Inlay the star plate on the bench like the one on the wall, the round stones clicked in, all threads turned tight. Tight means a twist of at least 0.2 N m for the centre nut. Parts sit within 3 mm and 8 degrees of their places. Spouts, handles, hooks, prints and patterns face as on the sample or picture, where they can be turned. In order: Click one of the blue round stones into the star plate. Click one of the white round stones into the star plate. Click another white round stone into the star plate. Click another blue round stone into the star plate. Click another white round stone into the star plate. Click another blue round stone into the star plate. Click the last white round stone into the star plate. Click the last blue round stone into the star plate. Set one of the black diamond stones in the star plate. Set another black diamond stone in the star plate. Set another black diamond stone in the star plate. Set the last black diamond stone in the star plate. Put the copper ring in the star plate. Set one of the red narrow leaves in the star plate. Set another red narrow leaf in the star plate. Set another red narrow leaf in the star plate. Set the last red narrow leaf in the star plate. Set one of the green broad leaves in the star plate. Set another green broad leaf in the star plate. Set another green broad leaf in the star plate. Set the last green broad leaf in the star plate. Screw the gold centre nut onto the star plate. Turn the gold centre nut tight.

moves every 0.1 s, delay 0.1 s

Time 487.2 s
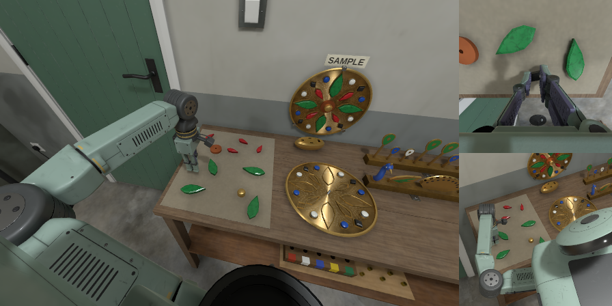C544 R466619356500600501480501402015e421562278

R537496486499485500500
R542498484499483500500
R544500483500482500500
R545500483500482499500
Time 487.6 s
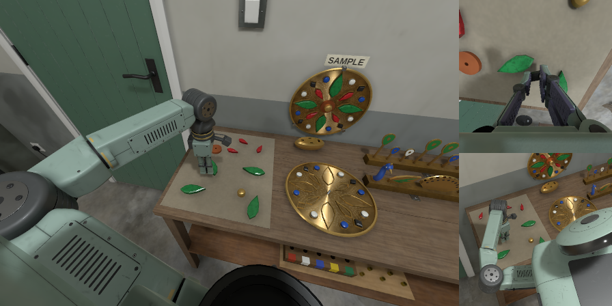C544 R479617352499600500499500400015e423559281

R544500483500482499500
R545500483500482500500
R545500483500482500500
R545500483500482499500
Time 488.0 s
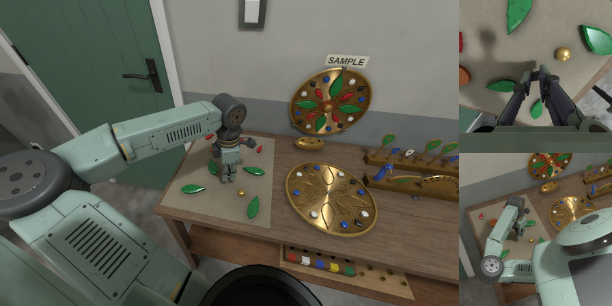C544 R498617344499600500525501403015e428554288

R545500483500481499500
R544500483499481499500e522491525
R543500484499482499500e521505529
R545500483500482499500e524504530
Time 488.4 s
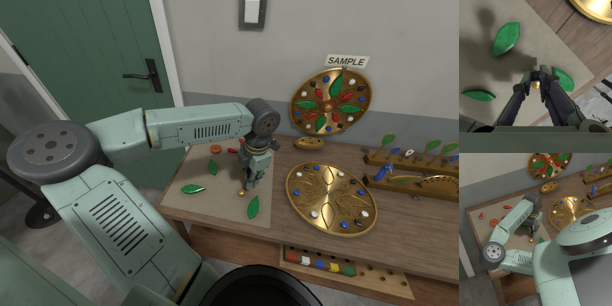C544 R519617336499600500553500415015e439550301

R544500483500482500500e528496528
R545500483500482500500e531497529
R542500484500482499500e531507529
R539501485500483499500e530504525
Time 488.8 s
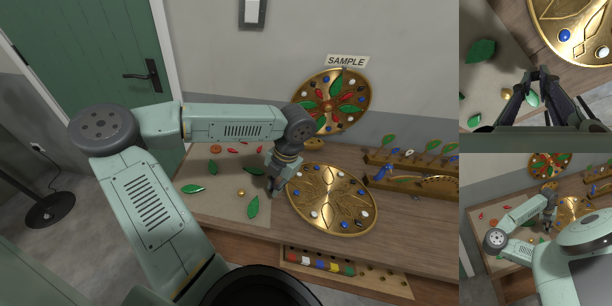C544 R535617330499600500570501429015e448549310

R533502487500486499500e530498519
R529503489500488500500
R522504492500491500500
R517504494500493499500
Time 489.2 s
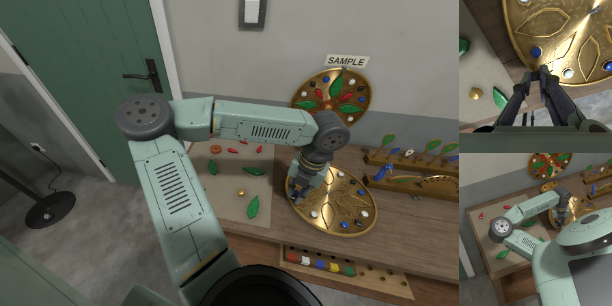C544 R550618325499600500584501445015e460549319

R510503496500496499500e508504506
R506503497500497500500e505511507
R504502499e503512506
R503501500e502511505
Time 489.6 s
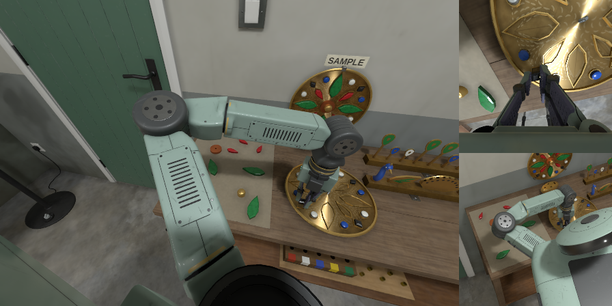C544 R555620323499600500588500452015e466551323

Re500507503
hold
hold
hold
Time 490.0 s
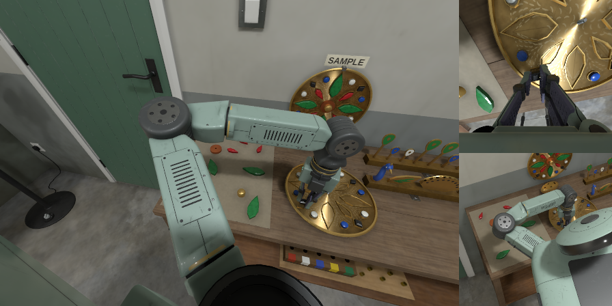C544 R556620323499600500588500452015e466553324

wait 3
R500503499
R499505499500499500500
R499506499
R499505499
R500505500
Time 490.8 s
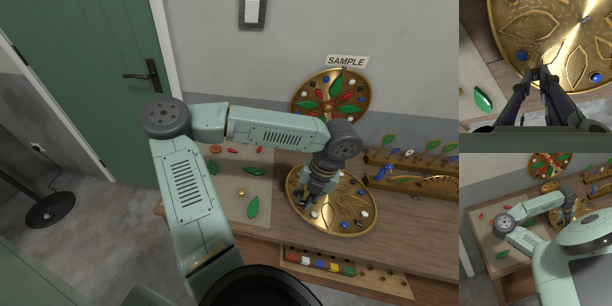C544 R555622322500600500588500453015e466554324

R500505500
R500504500
R500503500
R500503500
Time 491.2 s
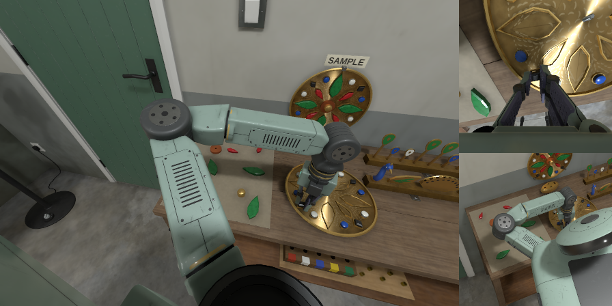C544 R555623322499600500588500453015e466554324

R500503500
hold
hold
R500500500
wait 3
R500500500500500500510
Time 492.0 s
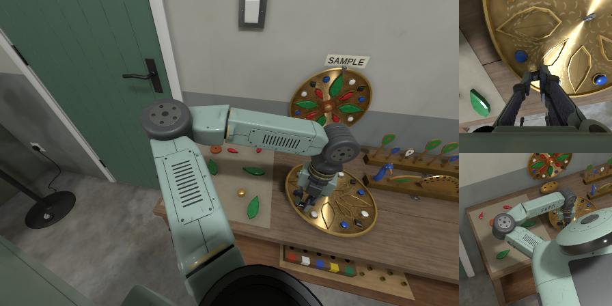C544 R555624322499600500588500453015e466554324

R500500500500500500506
hold
hold
hold
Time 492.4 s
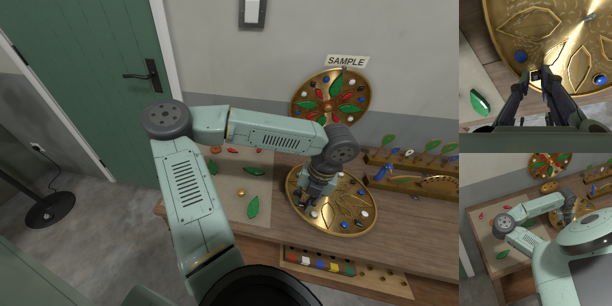C544 R555624322499600500588500453021e466554324

R500499500
R500497500
R500493500
R499491502
R494490505
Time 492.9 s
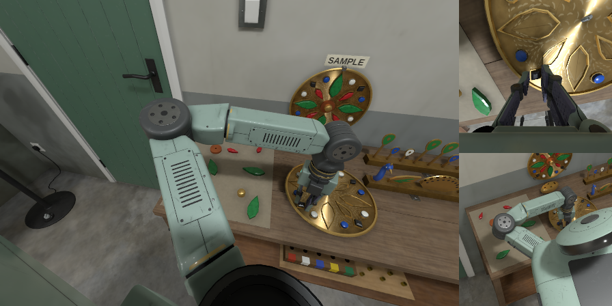C544 R555622322500600500588500453021e466554324

R488492510500500500539
R480493518
R474496524500499500500
R468498529
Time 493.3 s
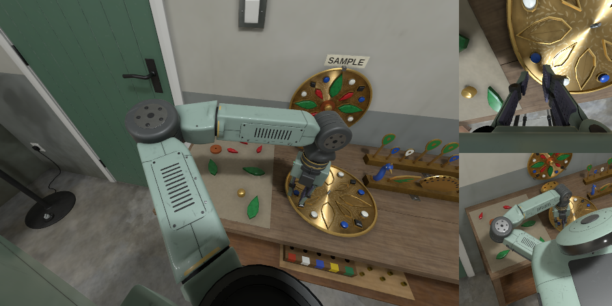C544 R548619329500600500588500453034e458553320

R464499532500499500500
R462500534500499500500
R463500533500499500500
R463500533
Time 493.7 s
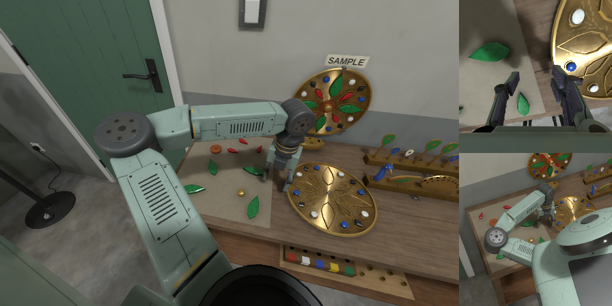C544 R533618343500600499589499454060e447556313

R463500534500499501500
R463500534501498501500
R464500533
R463500533501499500500
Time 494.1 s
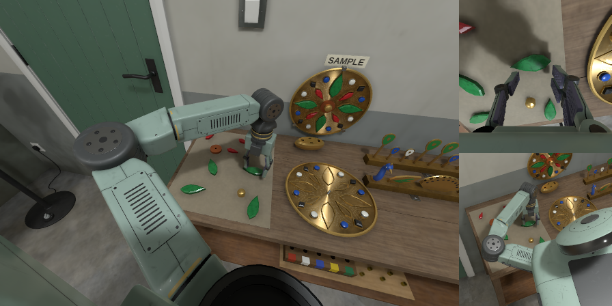C544 R517618357500600500590500456060e441558308

R464500533500499500500e492510495
R464500533e495508497
R464500533501499500500
R462500533
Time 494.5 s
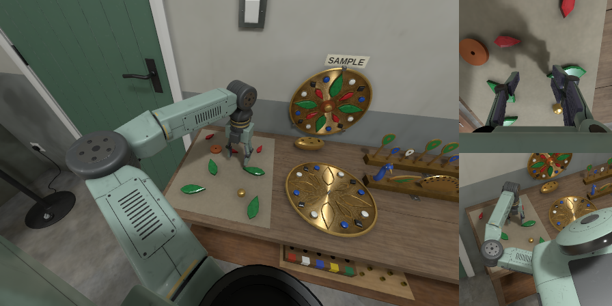C544 R503618369500600499590499457060e439561306

R464501532500499500500
R467502530500498501500
R472502526
R478502521
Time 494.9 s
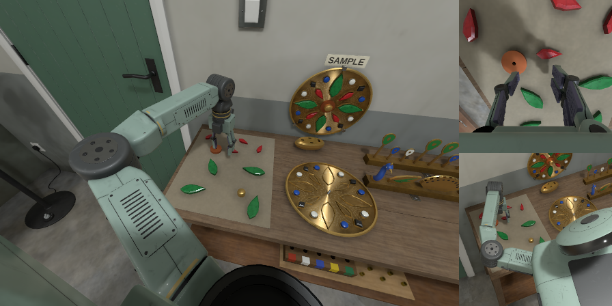C544 R490617383500600499591499459060e442561307

R484502516501500500500
R489502511
R493501506
R497500503
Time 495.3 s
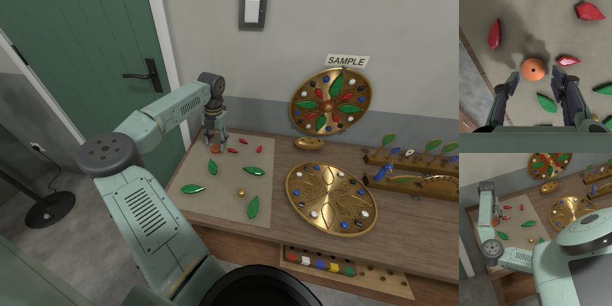C544 R484618388501600499591499459060e443562309

hold
R500500501
hold
hold
R500503500
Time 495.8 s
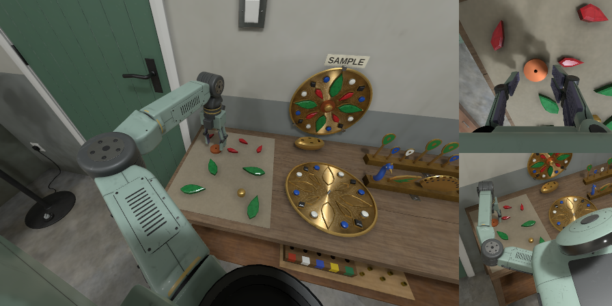C544 R484618389500600500591500459060e443562309

R500506501
R501508501
R501509501
R500509500
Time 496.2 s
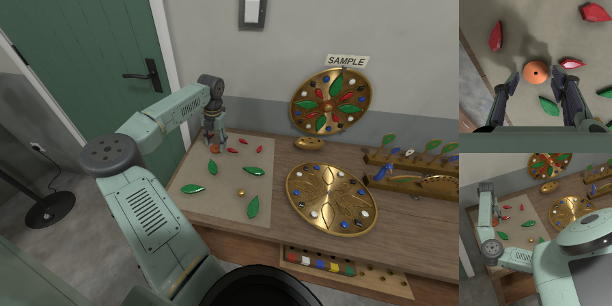C544 R484621389500600500591500459060e443564309

R500508500
R500505500
R500503500
R500501500
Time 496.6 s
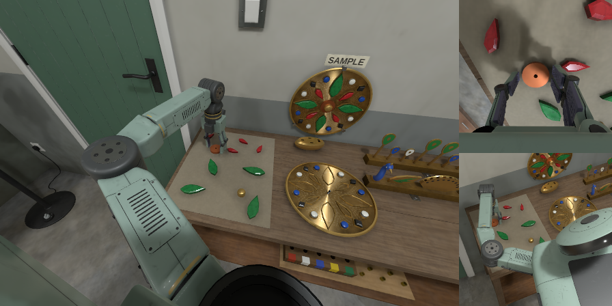C544 R484624389500600500591500459060e443565309

R500500500500500500483
hold
hold
hold
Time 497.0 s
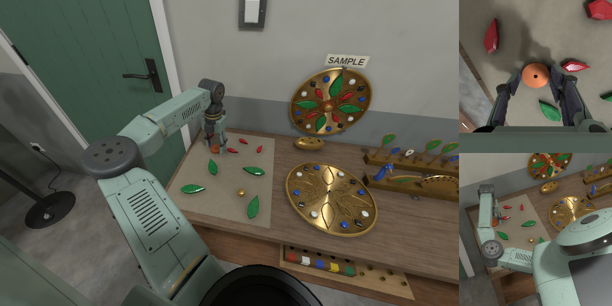C544 R484624389500600500591500459050e443565309

hold
hold
hold
R500500500500500500490
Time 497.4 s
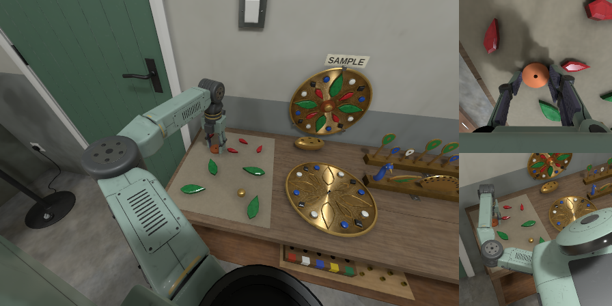C544 R484624389500600500591500459050e443565309

hold
hold
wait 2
R500498500
R500495500
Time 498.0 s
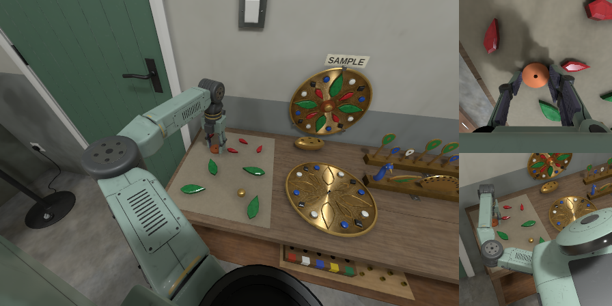C544 R484624389500600500591500459050e443565309

R500490500
R501488500
R506487497
R513488493
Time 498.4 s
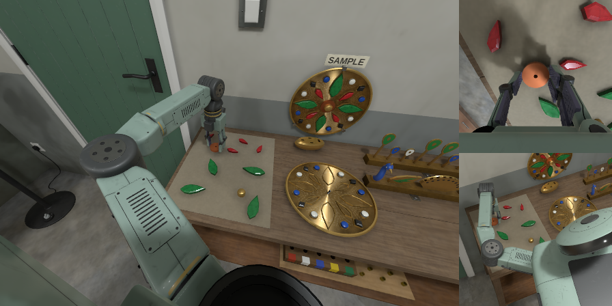C544 R484620389500600500591500459050e443563309

R522490487500499501500
R531493482
R540495478
R546497475500500499500
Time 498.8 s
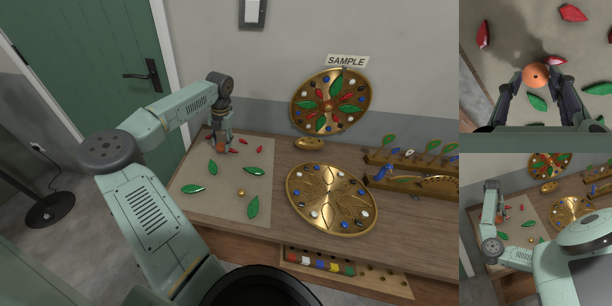C544 R493617384499600500591501459050e444560309

R547499474
R547500473
R548499473499499500500
R548499473e515499513
